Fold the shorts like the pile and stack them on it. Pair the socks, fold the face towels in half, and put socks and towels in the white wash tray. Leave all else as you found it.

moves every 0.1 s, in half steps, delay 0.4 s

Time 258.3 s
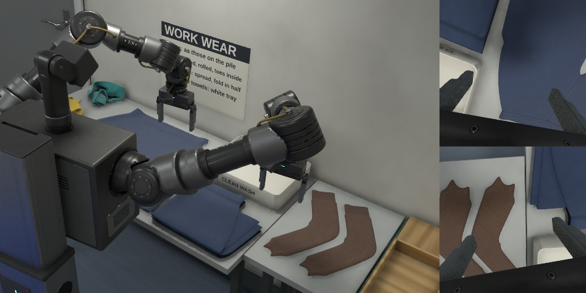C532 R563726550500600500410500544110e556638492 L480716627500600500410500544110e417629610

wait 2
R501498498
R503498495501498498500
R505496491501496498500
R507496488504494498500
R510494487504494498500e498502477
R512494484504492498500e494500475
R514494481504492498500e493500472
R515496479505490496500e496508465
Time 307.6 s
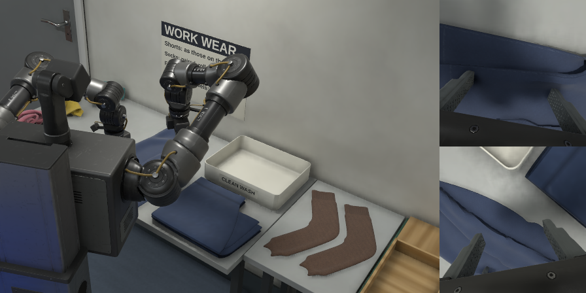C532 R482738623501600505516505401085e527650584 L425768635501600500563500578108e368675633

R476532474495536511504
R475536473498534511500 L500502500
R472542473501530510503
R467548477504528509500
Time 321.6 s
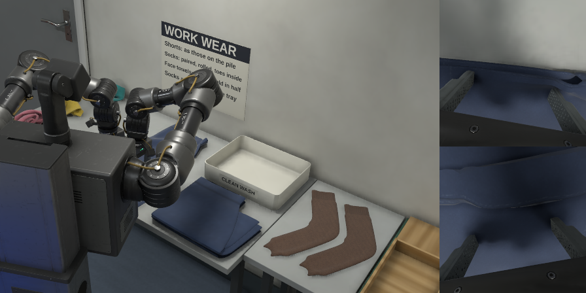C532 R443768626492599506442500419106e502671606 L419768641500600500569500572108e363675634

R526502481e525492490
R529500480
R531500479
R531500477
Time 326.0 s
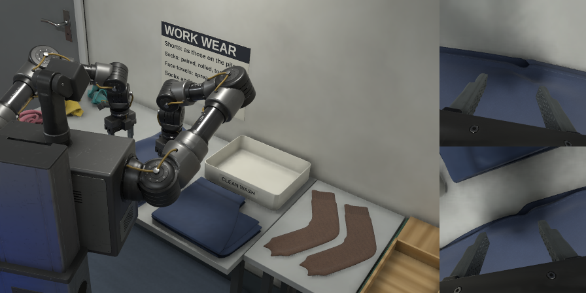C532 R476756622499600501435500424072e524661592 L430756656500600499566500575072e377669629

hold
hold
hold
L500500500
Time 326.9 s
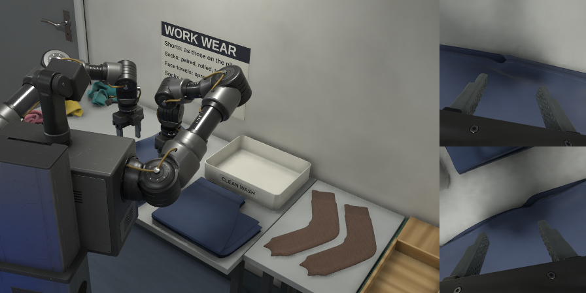C532 R476756624500600500435500424072e523661594 L433756661500600500565499576072e383670627

hold
R499512502500500500497 L500512500500500500497
R494536506e489518514 L502536501500500500497
R493552507 L501552503
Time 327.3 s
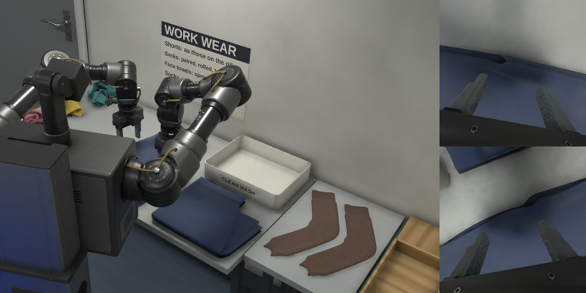C532 R475756625500600500435500424072e522661594 L433756661500600500565499576072e383670627

R493550507 L501552503500500500497
R496538507 L501538503
R497528501 L500528500
R500520500 L500518500
R500514500500500500497 L500514500
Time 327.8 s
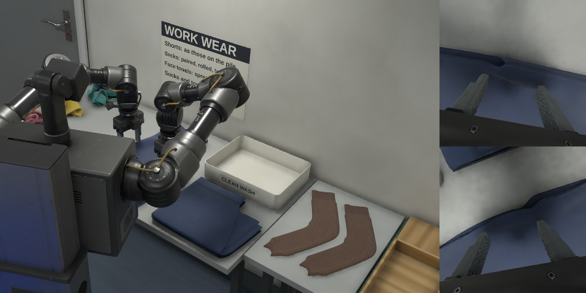C532 R474764626500600500435500424069e521666597 L434764661500600500565500576068e384676628

R499508502500500500496 L500510500
R500504500500500500508
R500504500
hold
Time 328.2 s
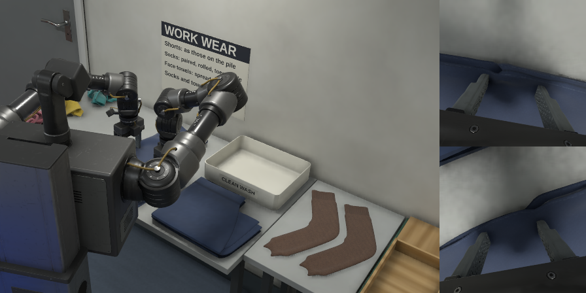C532 R474768626500600500435500424069e520669598 L434768661500600501565499576068e384679629

hold
hold
hold
R500504500500500500493 L498506499497500501492
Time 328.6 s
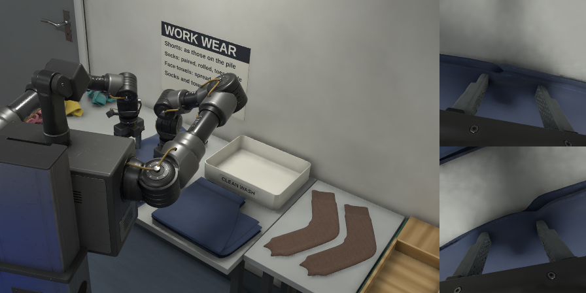C532 R474768626500600500435500424067e520669598 L434768661501600501565499576068e384679629

hold
hold
hold
R502504501500500500493 L498506499499500502493
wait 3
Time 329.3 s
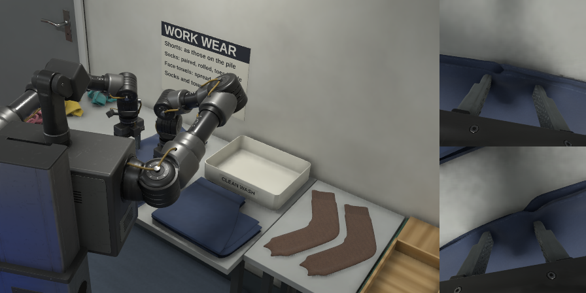C532 R474768626500600500435500424060e520669598 L434768661501600501566499576060e384679629

R502504501498500499493 L500506500500500500493
hold
hold
R500504500
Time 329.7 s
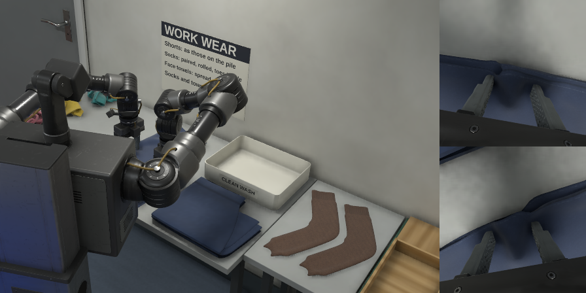C532 R474768626500600500435500424048e520669598 L434768661500600501566499575048e384679629

R500504500500500500494 L499506502499500502493
hold
hold
hold
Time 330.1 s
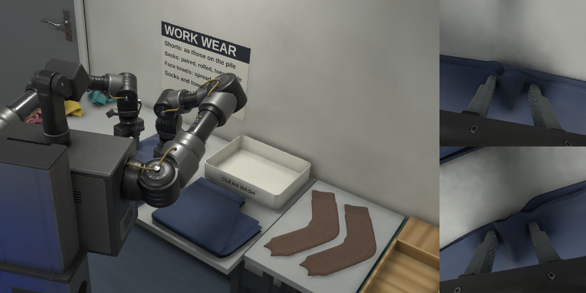C532 R474768626500600500435500424047e520669598 L434768661501600501566499575047e384679629

R502504501500500500492 L498506499500500500494
hold
hold
hold
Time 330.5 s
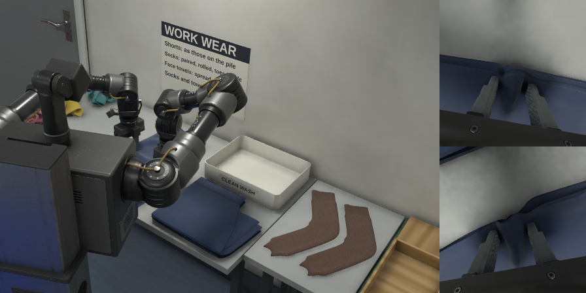C532 R474768626500600500435500424035e520669598 L434768661500600501566499575035e384679629

R500504500500500500494 L500506500499500502492
hold
hold
hold
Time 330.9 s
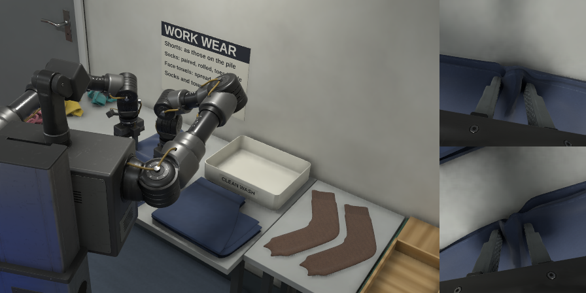C532 R474768626500600500435500424034e520669598 L434768661500600501566499575035e384679629

R502504501500500500493 L500506500498500499494
hold
hold
R500504500
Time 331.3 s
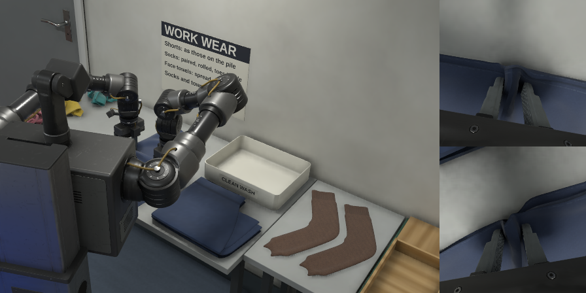C532 R474768626500600500435500424028e520669598 L434768661500600501566500575027e384679629

R500504500498500499490 L498506499500500500490
R500504500498500499490 L498506499500500500490
R500504500500500500493 L499508502499500502493
R500504500500500500493 L499506502499500502493
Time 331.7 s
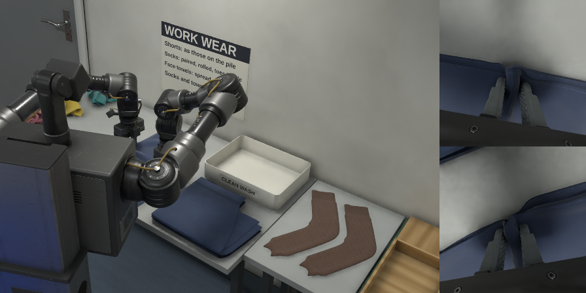C532 R474768626500600501435500424015e521669598 L434768661501600500566499576016e384679629

R502504501500500500494 L500508500499500502494
R502506501498500499495 L500508500500500500494
R502504501498500499495 L498510499500500500494
R502504501500500500495
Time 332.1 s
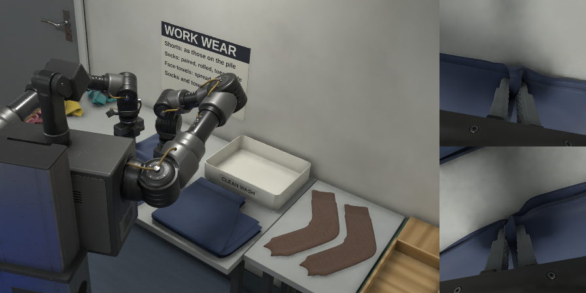C532 R474768626500600501435500424010e520669598 L434768661500600501566499576012e384679629

hold
L499510502
hold
hold
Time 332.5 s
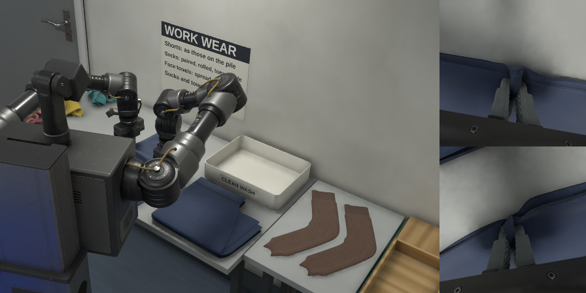C532 R474768626500600501435500424009e520669598 L434768661501600501565498576011e384679629

hold
R502496501 L498500499
R500486500 L498490499
R500474500 L498480499
R500468500 L498474499
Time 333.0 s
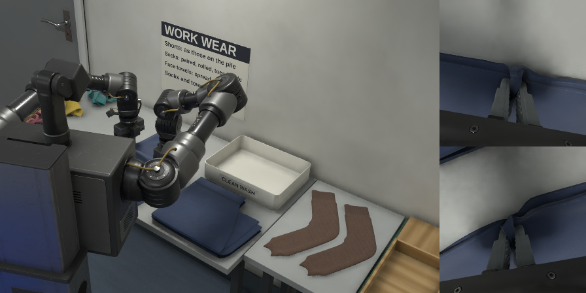C532 R474768626500600501435501424009e520669598 L434768661501600501566499576011e384679629

R500466500 L498466499
R500464500 L500462500e500470493
R500460500503500495500 L500458500504500498500e486464496
R500456500507500493500 L500456500507500493500e468464502
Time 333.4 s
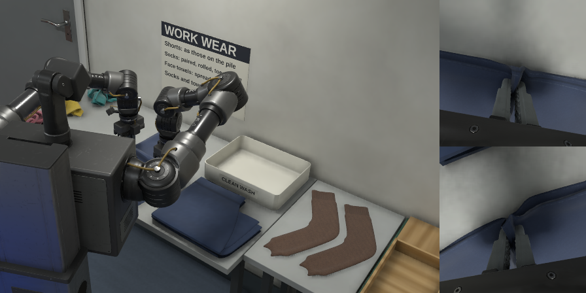C532 R474764626500600501435500424009e521667597 L434764661500600501566499576008e383676629

R500452500512500488500 L499452502512500488500e456464506
R499450502512500488500 L499450502512500488500
R500446500512500488500e481450486 L502446501512500488500
R502444501511500490500e481450481 L502444501512500488500
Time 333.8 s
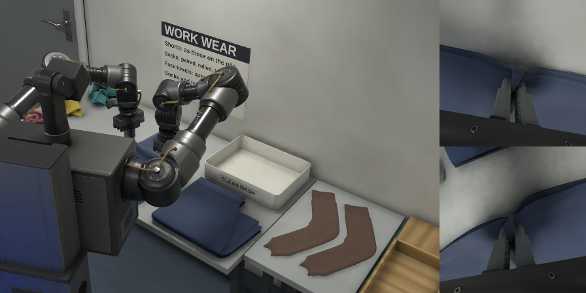C532 R474755626503600504435505424009e520661595 L434755661503600504565495575008e381670628

R500440500513500490500 L501440498513500490500
R498438499512500488500 L499438497513500490500
R498434499512500488500e476442474 L498434499511500490500
R498432499511500490500e468430464 L500432500511500490500
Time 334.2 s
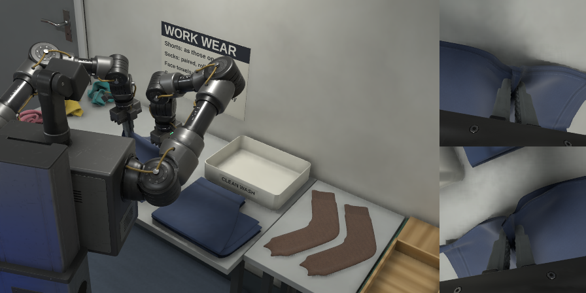C532 R474745627510599512436516425009e516652592 L434745662511599512565484575008e372663628

R500428500512500488500e469428460 L500428500512500488500
R499424497512500488500e470438461 L499424497512500488500
R499420497512500488500e471440456 L498420496512500488500
R498424496511500490500e466436448 L498424496511500490500
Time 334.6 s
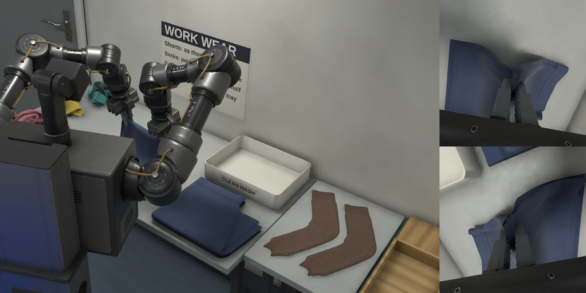C532 R474733627517597519437525427009e512641587 L434734662517597519563475573008e366656627

R498450499509500494500e472452462 L498448499509500494500
R498478499 L500476500
hold
hold
